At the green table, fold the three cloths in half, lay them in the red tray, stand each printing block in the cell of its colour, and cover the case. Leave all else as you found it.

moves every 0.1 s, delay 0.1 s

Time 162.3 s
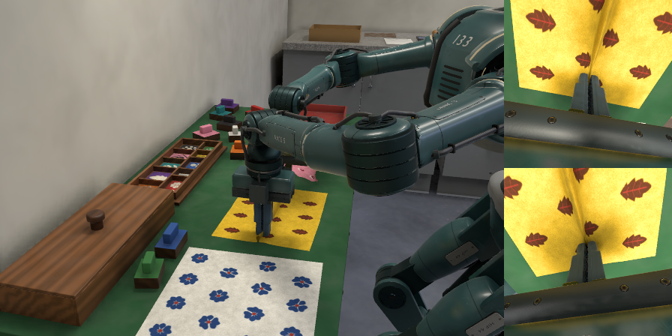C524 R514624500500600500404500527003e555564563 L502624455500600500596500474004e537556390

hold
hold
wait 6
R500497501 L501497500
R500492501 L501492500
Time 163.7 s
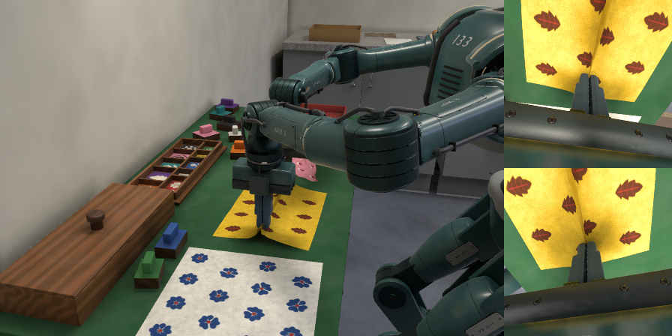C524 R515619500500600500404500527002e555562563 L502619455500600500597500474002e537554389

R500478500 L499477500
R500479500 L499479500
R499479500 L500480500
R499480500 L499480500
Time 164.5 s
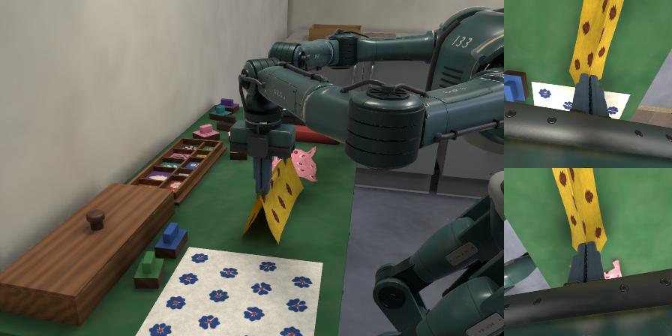C524 R514600500500600500404500527002e553553564 L501600455500600500597500474002e537546389

R497483501 L497484501
R498487501 L498488500
R499493500 L499493500
hold
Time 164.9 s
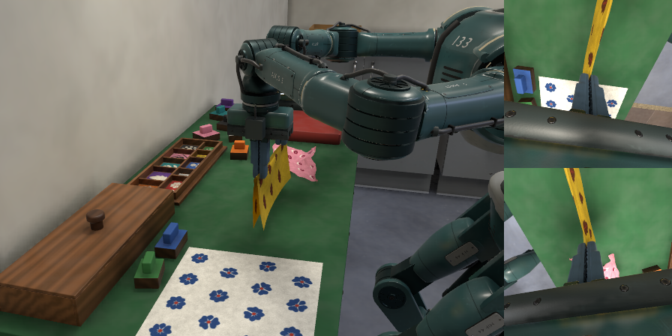C524 R513592500500600500404500527002e553549563 L500593455500600500597500474002e536544390

hold
hold
hold
hold
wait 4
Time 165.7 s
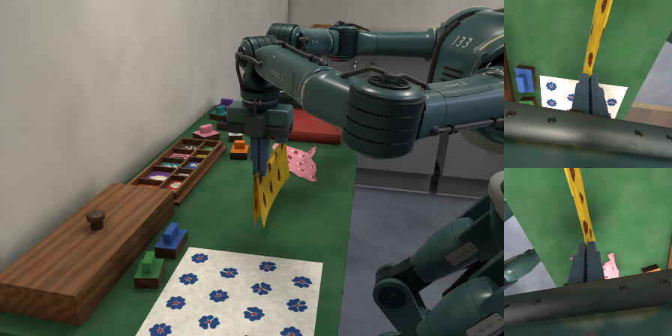C524 R513592500500600500404500527002e553548563 L500592455500600500597500474002e536544390

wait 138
R494502502 L494502502
R487503504 L487503503
R484505505 L484505504
R485505504 L485506504
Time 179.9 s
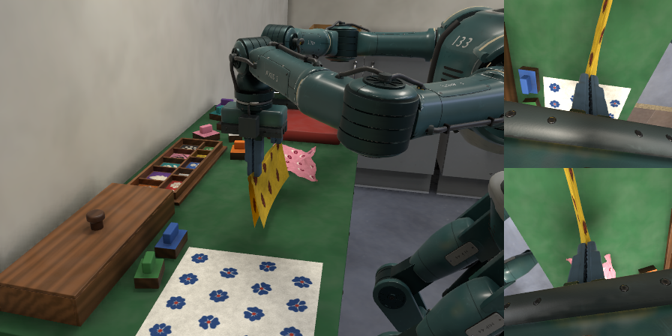C524 R509592501500600500404500527002e553548562 L497593456500600500597500474002e535544391

R487507503 L487507504
R489508503 L489508503
R494510502501500503500 L495509502501500503500
R501511500502500505500 L501511500501500506500e505501491
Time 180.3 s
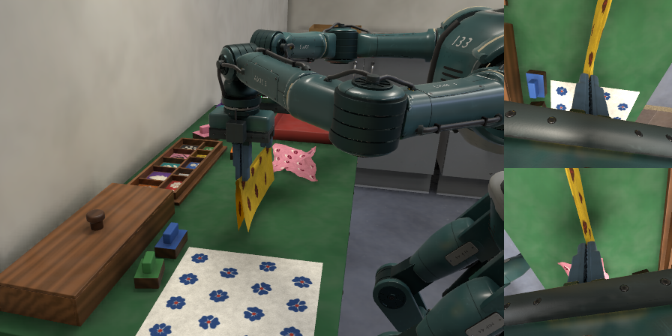C524 R505595503500600500404500527002e552549560 L492595458500600500597500474002e533545395

R510512497503500508500 L510512497502500508500
R516513496503500509500 L516513495503500509500
R518513495502500509500 L518513495503500508500
R517512495501500507500 L516512495502500507500
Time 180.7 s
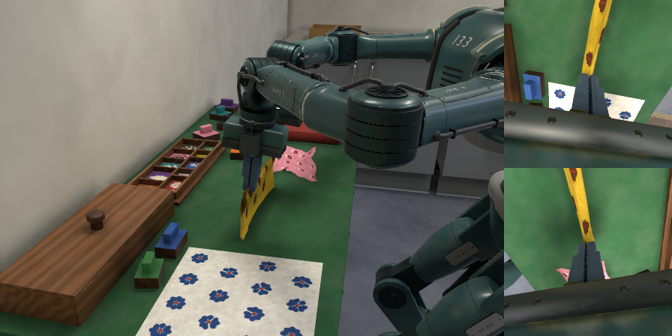C524 R508600502490599503404489527002e553551563 L495600457489599503596511474002e537547389

R516511496501500506500 L515511496502500506500
R515511496501500505500 L515511496502500505500
R514510496502500504500 L514510496501500505500
R513510496502500504500 L513510496501500505500
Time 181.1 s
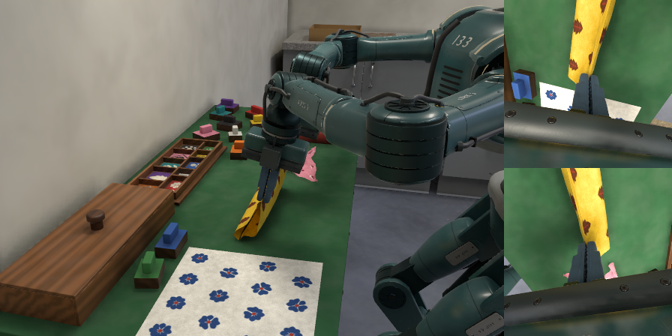C524 R515606500479598505406479526002e554553566 L503606455479598506594522474002e542549383

R514510496501500505500 L514510496501500505500
R514510496501500505500 L514510496502500505500
R515510496502500505500 L515510496502500505500
R516511495502500505500 L516511495502500505500
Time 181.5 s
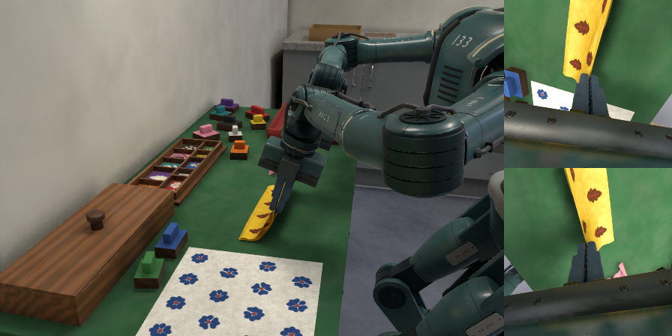C524 R521610498473596508408472526002e555555567 L508610453472596508592529475002e546551378

R517511495501500505500 L516512495501500505500
R517512495501500505500 L516512495501500505500
R517512495501500505500 L517512495501500504500
R516512495501500504500 L517512495501500504500
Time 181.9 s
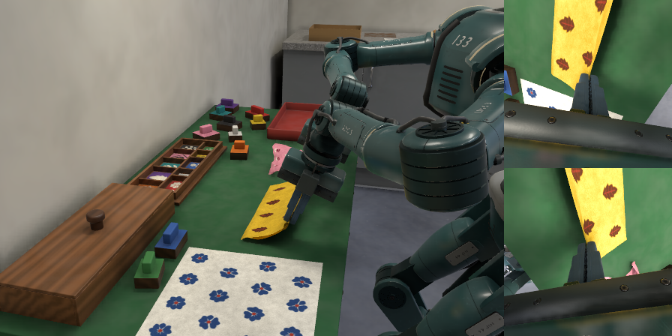C524 R528615496465593509410464525002e554558566 L515615451465593510590536475002e551553374

R515512496502500503500 L515511496501500504500
R514510497501500503500 L513511496501500503500
R512508497501500503500 L511509496501500503500
R510508497501500503500 L510508497
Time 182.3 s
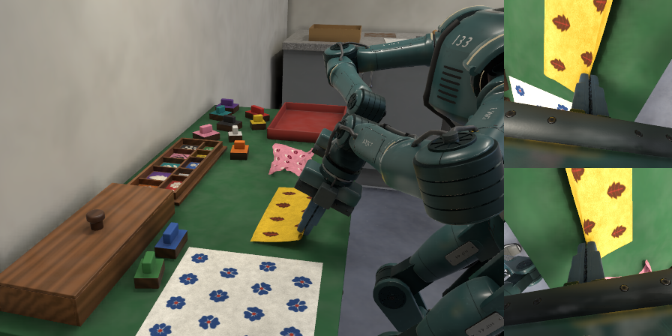C524 R533619495461592511412460525002e554560563 L521619450461591511588541476002e554555371

R509507497 L509507498501500502500
R507505498500500502500 L507505498
R504503499 L505503499500500501500
hold
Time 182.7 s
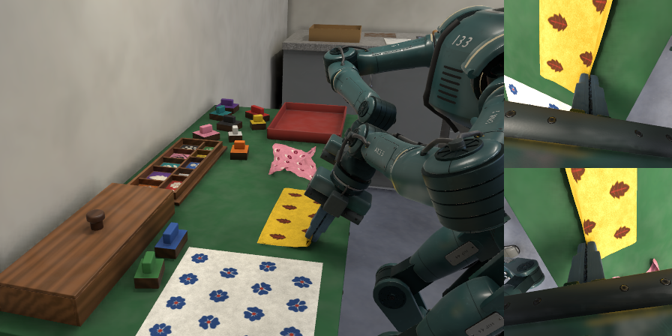C524 R537622493458590512413456524002e554562561 L525622449458590512587543476002e557556370

R500500500 L500500500
hold
hold
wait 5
R500500500500500500514 L500500500500500500514
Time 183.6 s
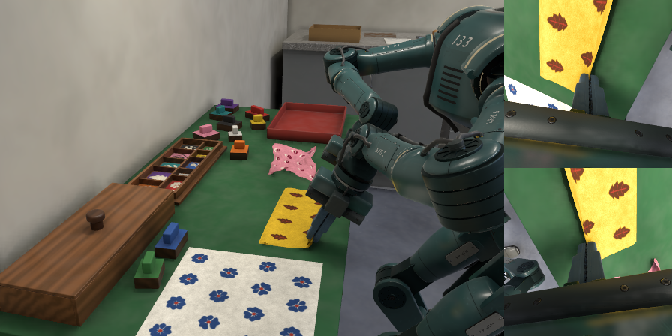C524 R537622493458590511413456524002e554563561 L525622449458590511587544476002e557556370

R500500500500500500505 L500500500500500500505
R500500500500500500504
R500499500 L500499500500500500494
R500498500500500500511 L500498500500500500510
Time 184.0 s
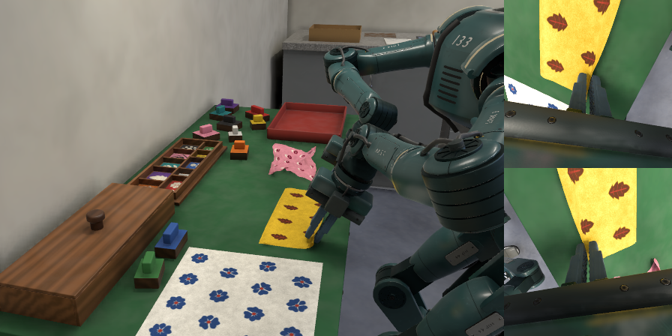C524 R537622493458590511413456524006e554563561 L525622449458590511587544476007e557556370

R501496500 L501496500
R502494500500500499506 L502494499500500499509
R503489499500500497500 L503489499499500498500
R505484499499500496506 L505485498499500497506
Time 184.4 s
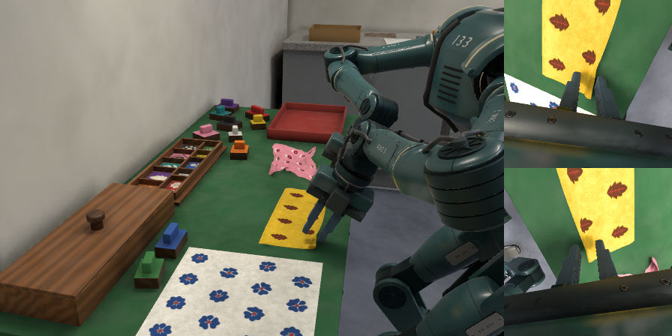C524 R538620493459590511413457524023e554562561 L526620448459590511587543476022e557556369

R503483499498500495500 L503483499498500494500e497489500
R500484500498500493507 L500484500498500492507
R495485501498500491500 L495485502497500491500
R492485502498500491506 L493485502497500491506
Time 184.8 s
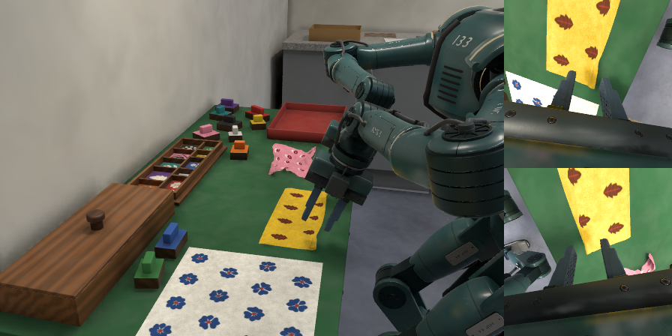C524 R539613493467594509409466525036e554559563 L526613448467594509591534475035e556552369

R489486503498500491500 L489486503497500491500
R487487504498500491503 L486487504498500491504
R486490504498500493500 L486490504498500493500
R487492504498500495500 L488492504499500495500
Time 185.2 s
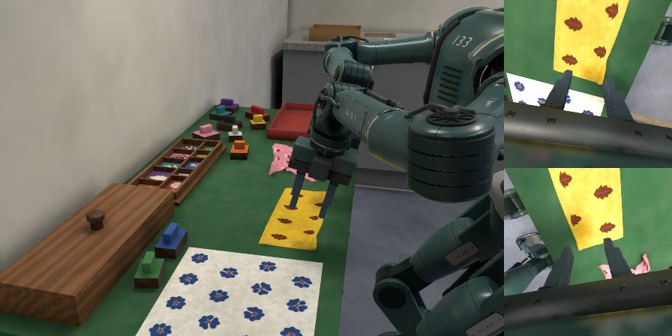C524 R534607494480598506406479526045e554557565 L521607450480598506594521474045e551550373

R492495502499500497500 L493495502499500497500
R497498501
hold
hold
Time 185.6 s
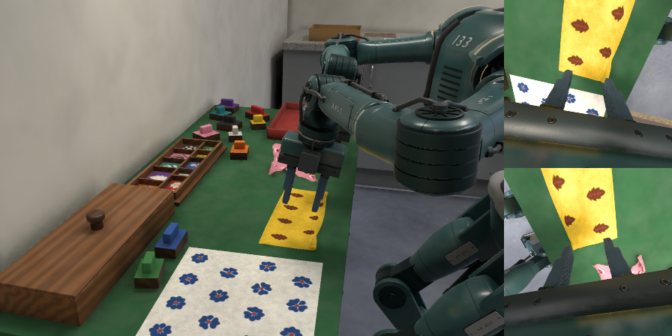C524 R531605495483599505405483526045e554556566 L519605450483599505595517474045e548549376

hold
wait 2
B500503500
B500508500
B500514500
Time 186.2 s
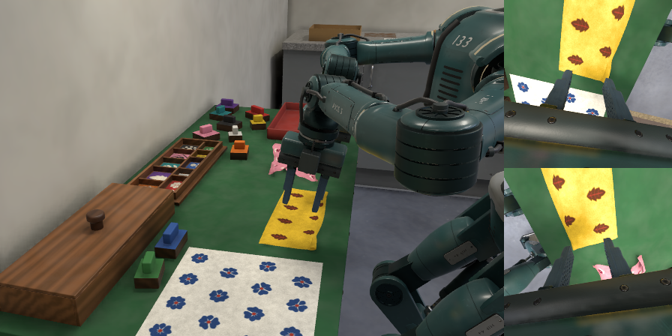C524 R531605495483598505405483526045e554556566 L519605450483598504595517474045e548549375

B500518500
B500522500
B500525500
B500529500
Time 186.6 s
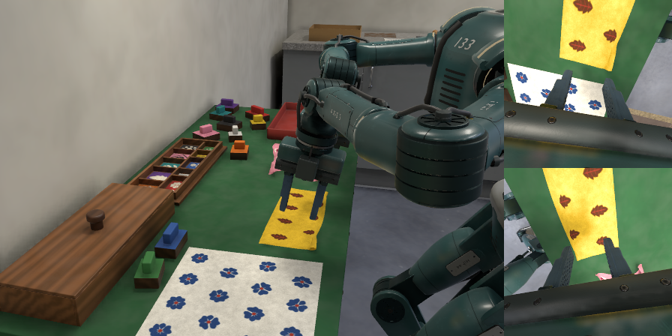C524 R529605487483598505405483526045e553556559 L517606442483598504595517474045e547549368

B500532500
B500534500
B500536500
B500538500
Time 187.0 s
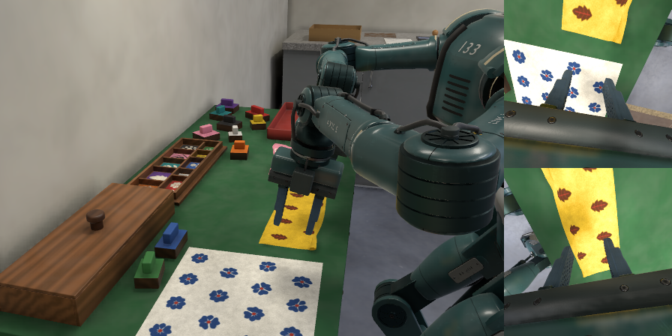C524 R526605474483598505405483526045e550556546 L514606429483598504595517474045e544549356

B500539500
B500539499
B500539499
B500538500
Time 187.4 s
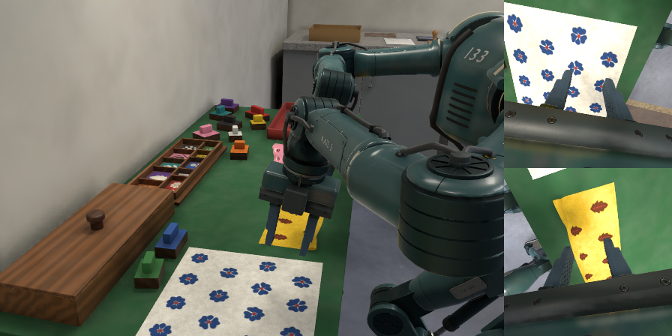C524 R522605458483598505405483527045e546556531 L510606413483598505595517474045e540549340

B500537500
B500534500
B500532500
B500530500
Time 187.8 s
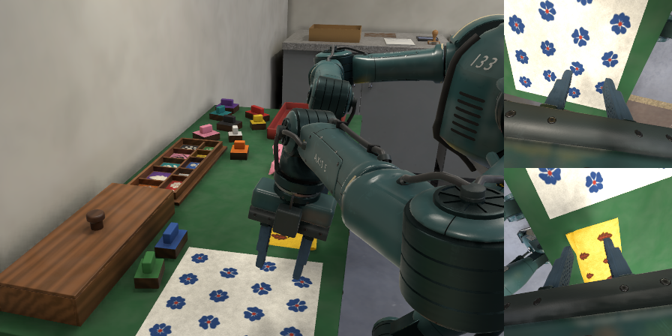C524 R519605443483598505405483527045e542556516 L506606398483598505595517474045e536549325

B500527500
B500522500
B500517500
B500514500
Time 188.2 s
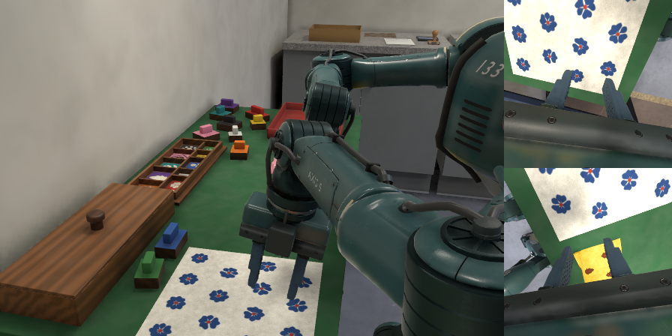C524 R516605433483598505405483527045e539556505 L504606388483598505595517474045e533549314

B500510500
hold
hold
hold
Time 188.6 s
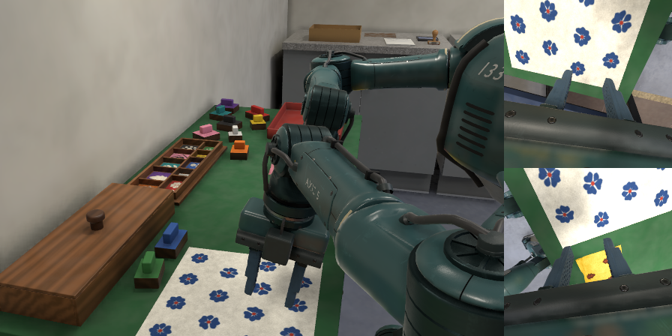C524 R515605429483598505405483527045e538556500 L503606384483598505595517474045e532549310

hold
hold
R492501500500500499505 L494501500500500499504
R484502500499499498500 L487502500499499498500
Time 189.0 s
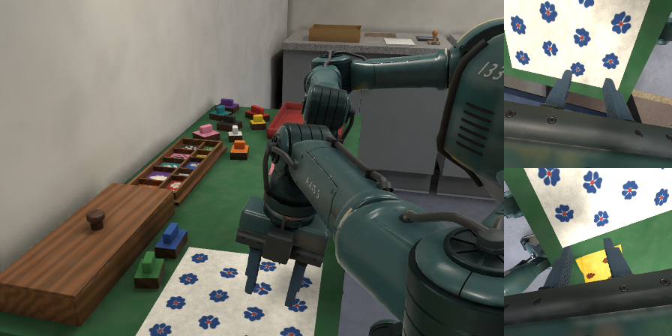C524 R515605430483598505405483526045e539556501 L503606385483598504595517474046e532549310

R476504500499499496500 L480504500499498496500
R473506501499498496508 L478505500499498496504
R473508501499498496500 L479508500499498495500
R476510500499498496503 L480510499499498495500
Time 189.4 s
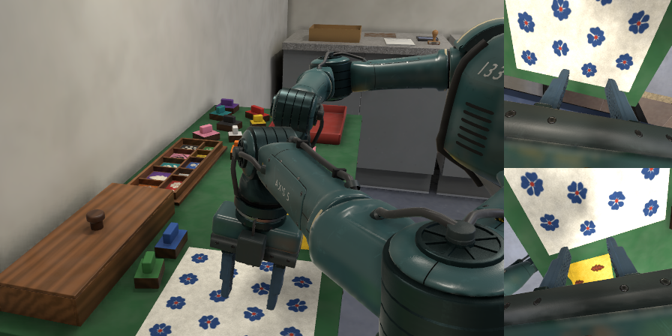C524 R505607430489599503404488525053e538556499 L495607385489599503596512476053e529549313

R480512500499498496500 L484512499499498496500
R484513500499498496503 L487513500499498496506
R488514500498499496500 L491514500499498496500
R491515500498499496500 L493515500499498496500
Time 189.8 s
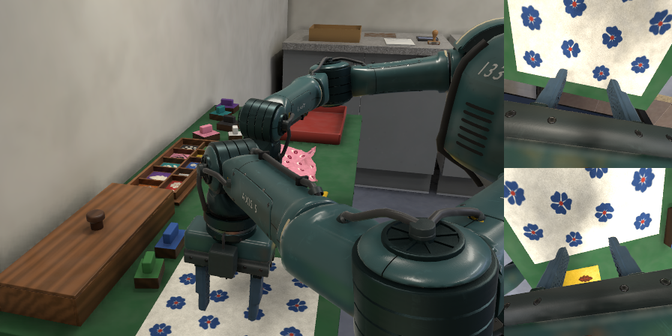C524 R497612430495600502403495522059e537558494 L488613384496600501598504479059e526551317

R496517500499498497500 L497517499499499497500
R499518499500499498500 L499517500500499498500
R500517500500500499500 L500516500
R500514500500500500504 L500515500
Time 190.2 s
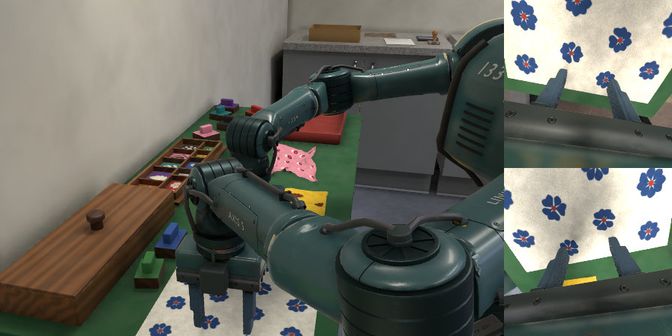C524 R496619430500600500402500521059e537562492 L487619384500600500598500480059e524554319

R500508500 L500509500
hold
R500500500500500500497
R500500500
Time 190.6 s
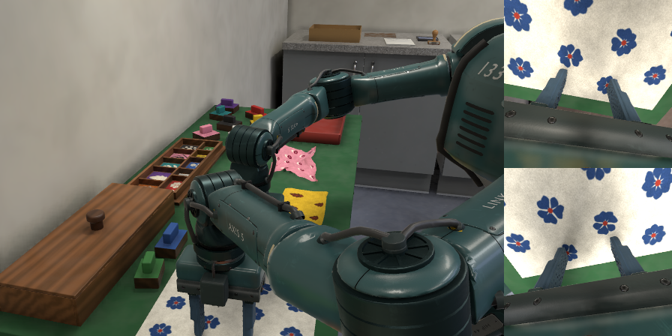C524 R496623430500600500402500521063e538563492 L487623384500600500598500481059e524556320

hold
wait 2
R500501500 L500501500
R500503500 L500503500
R500504500 L500504500
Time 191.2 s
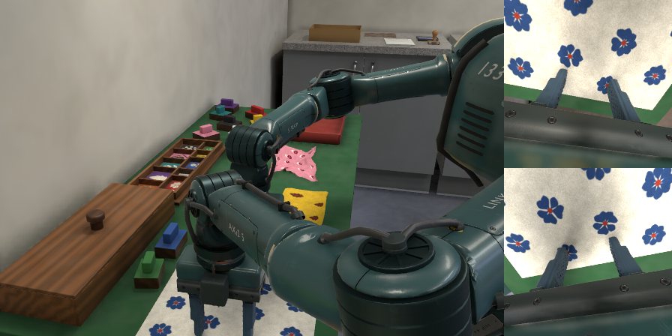C524 R496623430500600500402500521060e538563492 L487623384500600500598500481059e524556320

R500503500 L500504500
R500502500
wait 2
R500502500500500500496 L500503500500500499496
hold
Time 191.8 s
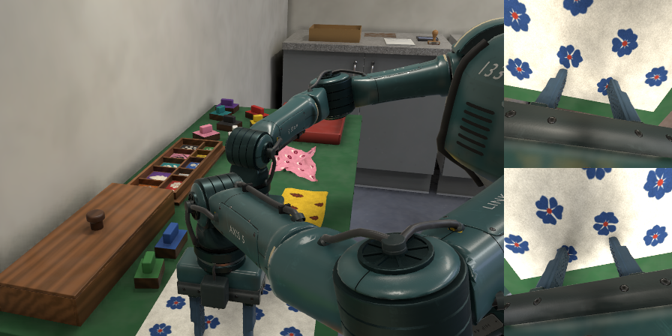C524 R496624430500600500402500521060e538564491 L487624384499600500598501481059e524556320

hold
hold
R499502500500500500495 L501503500500500499496
hold
